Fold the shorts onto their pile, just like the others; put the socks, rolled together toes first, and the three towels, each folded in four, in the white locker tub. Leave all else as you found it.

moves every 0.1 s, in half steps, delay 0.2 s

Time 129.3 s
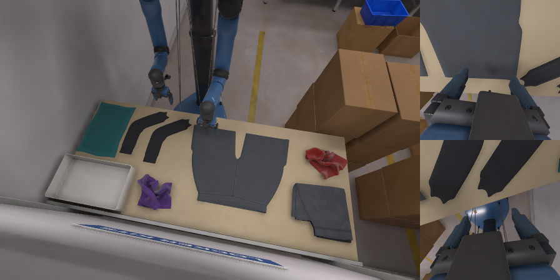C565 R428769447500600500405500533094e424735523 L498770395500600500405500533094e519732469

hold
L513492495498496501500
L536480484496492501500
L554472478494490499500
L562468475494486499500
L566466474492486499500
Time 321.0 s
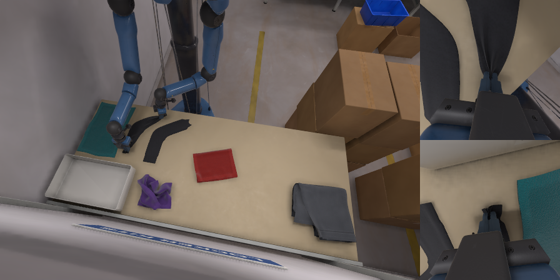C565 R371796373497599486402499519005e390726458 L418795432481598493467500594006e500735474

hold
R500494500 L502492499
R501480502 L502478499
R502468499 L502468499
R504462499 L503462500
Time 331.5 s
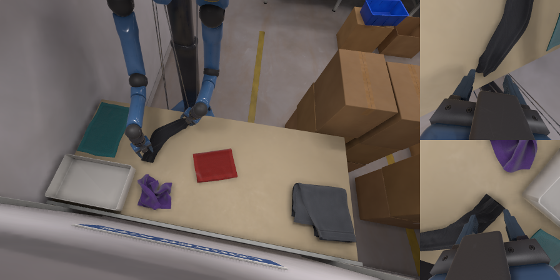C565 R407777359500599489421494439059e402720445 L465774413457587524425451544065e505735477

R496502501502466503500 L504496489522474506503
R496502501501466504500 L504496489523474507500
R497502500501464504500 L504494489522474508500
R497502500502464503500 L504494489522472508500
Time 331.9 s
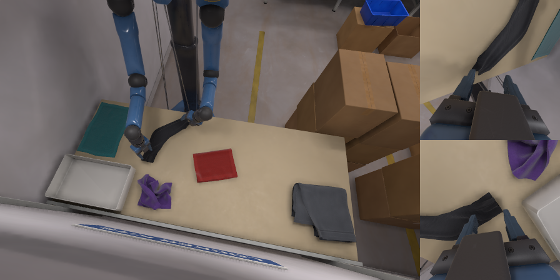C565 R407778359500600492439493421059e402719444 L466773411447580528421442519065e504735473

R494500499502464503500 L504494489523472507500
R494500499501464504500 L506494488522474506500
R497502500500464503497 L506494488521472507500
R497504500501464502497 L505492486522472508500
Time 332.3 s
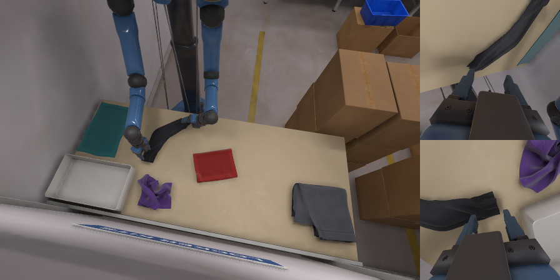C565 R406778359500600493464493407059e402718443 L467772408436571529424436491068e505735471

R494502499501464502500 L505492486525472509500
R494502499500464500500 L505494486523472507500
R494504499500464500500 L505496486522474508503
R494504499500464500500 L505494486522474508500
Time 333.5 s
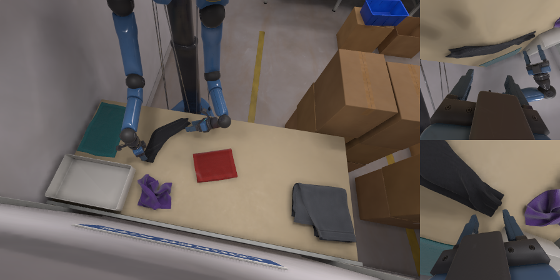C565 R402782359504600495549494413056e399717441 L471768398412546510466451420072e506735471

R496510501500468500500 L506496485519476508500
R496510501501470502500 L507496487518476506500
R496510501501470502500 L507496487519478505500
R497510500500470500500 L506496488518478506500
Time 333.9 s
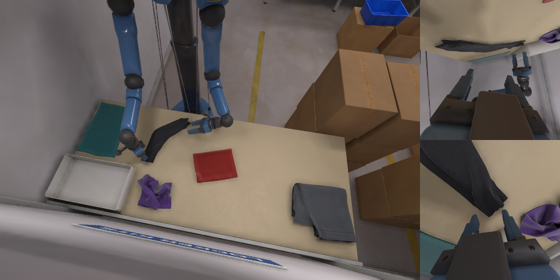C565 R401783358505600496567494426053e398716440 L472767395408540501482462409072e506735472

R497512500500472500500 L506496488518478506503
R497512500498472501500 L506496488517480505500
R497510500498474501500 L506496488517480505500
R498512501500474500500 L506496488517480505500
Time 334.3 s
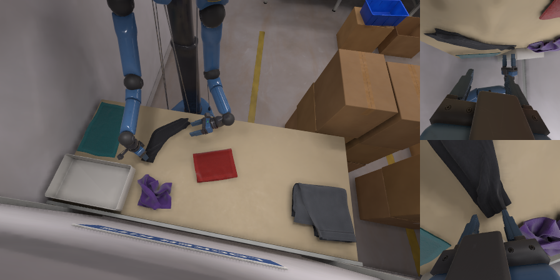C565 R400786358505600498582495443053e398715439 L473766392407537490500475403072e505735474

R500514500500476500500 L506498488515480506500
R500516500500476500500 L506498488515482506500
R500520500500476500500 L505498491514482505500
R500528500500478500500 L505498491514484505500
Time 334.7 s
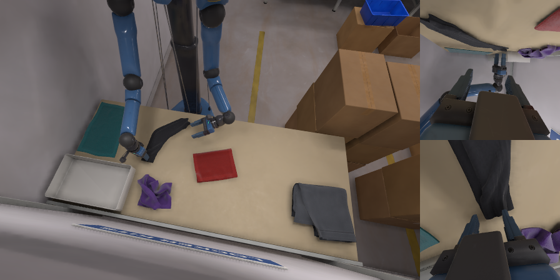C565 R400789358505600498592495460053e398714437 L475765390408535481516488402075e504735477

R500532503500482500500 L504498492512486503500
R500520503500490500500 L503498495507490502500
hold
hold
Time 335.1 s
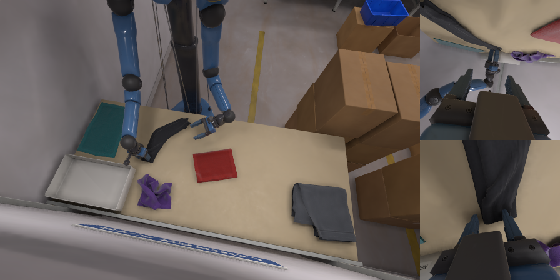C565 R400795358505600499597495477053e398711435 L476765387410534473528499404075e504735479

R500502500500500500500
hold
hold
hold
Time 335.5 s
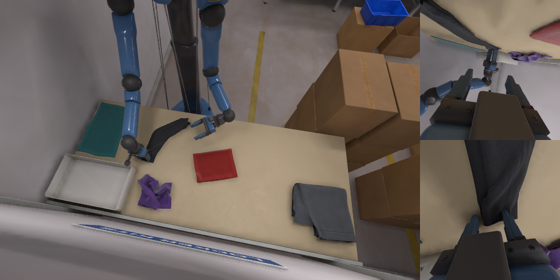C565 R400796358506600499597494478053e398711434 L476765387410534472530500405075e503735479

R500506500500506497500
R500508500501510494500
R498506501500508497500
hold
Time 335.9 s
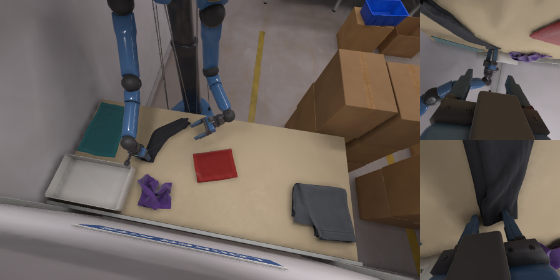C565 R400796358508600499596492475053e397710434 L476765387410534472530500405075e503735479

R500504503
R500506503
hold
hold
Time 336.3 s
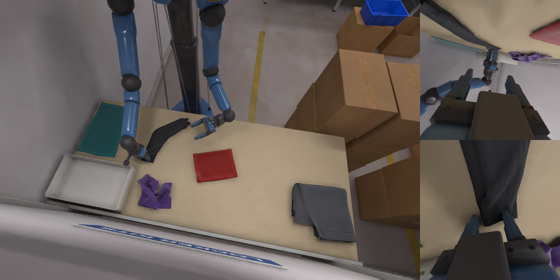C565 R400796358508600499596492473053e397711434 L476765387410534472530500405075e503735479

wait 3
R500506503502500499494
R501506502500500497500
R504506502500502497493
R506506501
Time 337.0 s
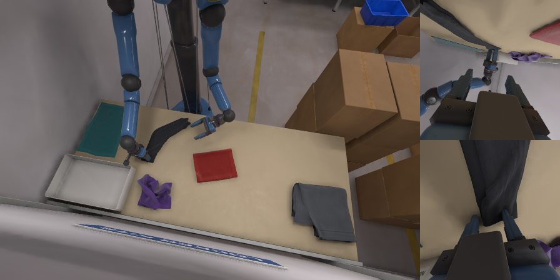C565 R400796358508600499596492474053e397711434 L476765387410534472530500405075e503735479

R508506501500500497500
R510504500499500496493
R510504500
R508504501502500496493
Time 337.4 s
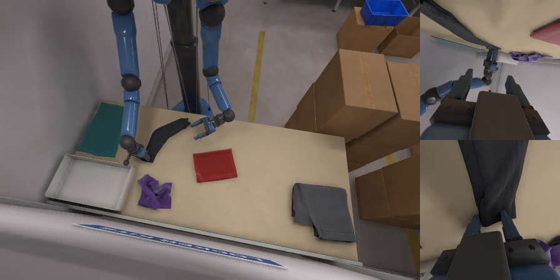C565 R400796358509600498596490473041e397711434 L476765387410534472530500405075e503735479

R510504500501498494500
R507504499499500496494
R507504499498500494500
R506504501499500493496
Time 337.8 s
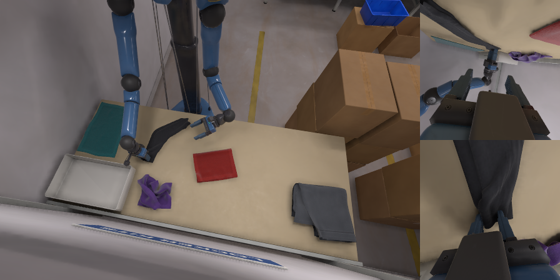C565 R402796358512599498596488473028e397711434 L476765387410534472530500405075e503735479

R507504499499500493493
R508504501499500493494
R507504499498500491493
R507504499499500488500
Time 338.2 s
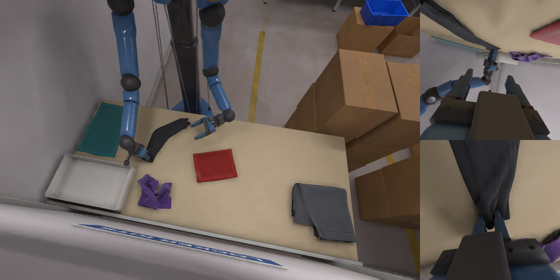C565 R403796358517599497595483473019e396711435 L476765387410534472530500405075e503735479

R507504499499500488494
R508504501499500488500
R506504501498500491497
hold
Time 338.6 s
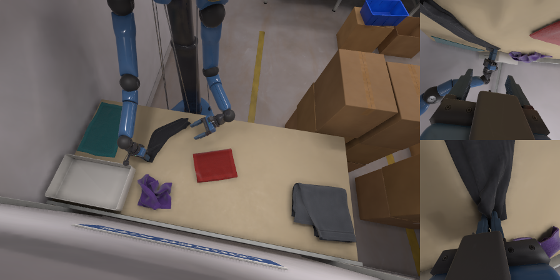C565 R404796357524597495593475474009e395711435 L476765387410534472530500405075e503735479

R504504502502500499497
hold
hold
hold
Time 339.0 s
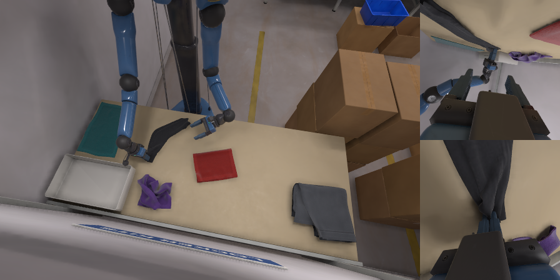C565 R405796357527596495592472473006e394711435 L476765387410534472530500405075e503735479

R504484505498502494500
R506464511496504488500
R507452515496506485500
R508444517496506485500
R508440517495506484500
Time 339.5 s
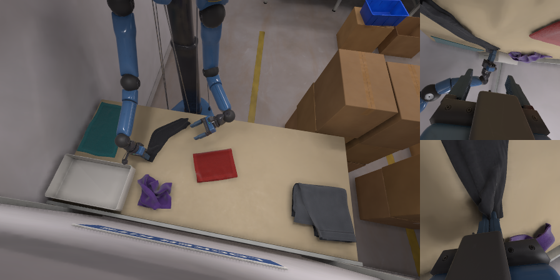C565 R405792358531595493591468473006e394715440 L476765387410534472530500405075e503735479

R509438518495508484500
R510436520496508482500
R513434520497508480500
R514432522496506478500
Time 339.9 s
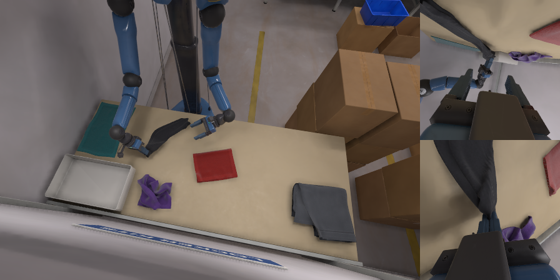C565 R407779362541590487585457469006e393722449 L476765387410534472530500405075e503735479

R514430525497506477500
R513426526497508474500
R514426527497508474500
R515424529497506474500
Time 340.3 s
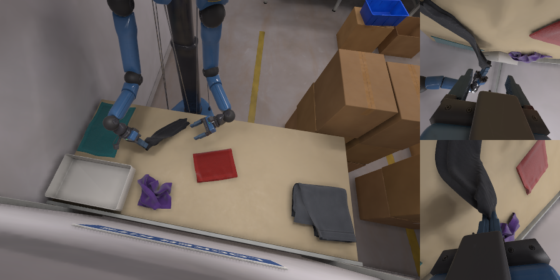C565 R410764367554582482575443466006e392725456 L476765387410534472530500405075e503735479

R515422529496506472500
R515422529497508474500
R515420529497508474500
R514420527496506472500
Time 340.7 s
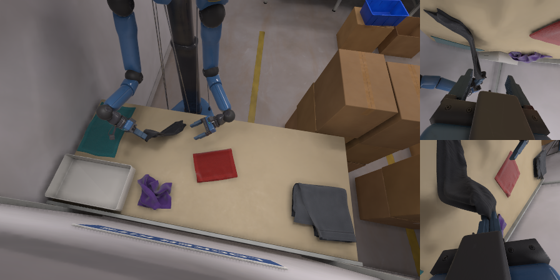C565 R413747373567570476561429464006e391728462 L476765387410534472530500405075e503735479

R514418527495504471500
R515418529493502472500
R515420529492500473500
R515420529492500473500
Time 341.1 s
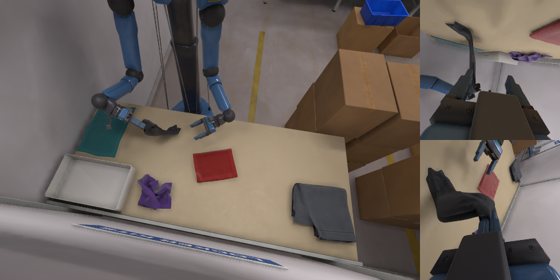C565 R416729380579554470543417464005e390730467 L476765387410534472530500405075e503735479

R514420527492500473500
R513422523492500473500
R511424517492500476500
R509428511494500482500
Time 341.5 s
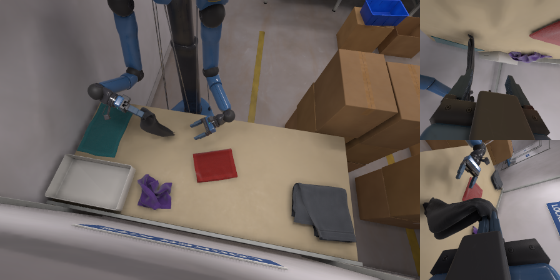C565 R419711386587536467526409469005e390731470 L476765387410534472530500405075e503735479

R506430508496500488500
R505434506499500493500
R505438503
R505440503499500498500
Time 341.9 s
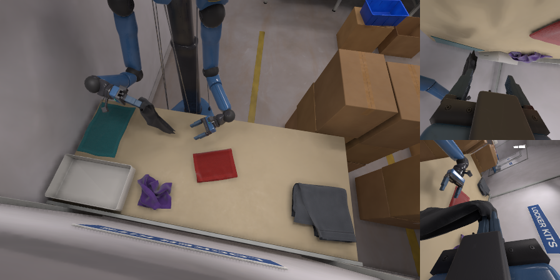C565 R421694389591522466513405473005e389730469 L476765387410534472530500405075e503735479

R502444503
R501448502
R503454500
R503470500
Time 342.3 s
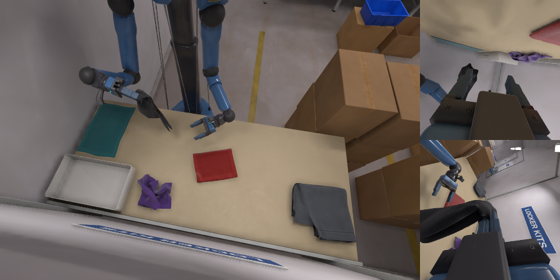C565 R422681390592521465512404473005e386727461 L476765387410534472530500405075e503735479

hold
hold
hold
hold
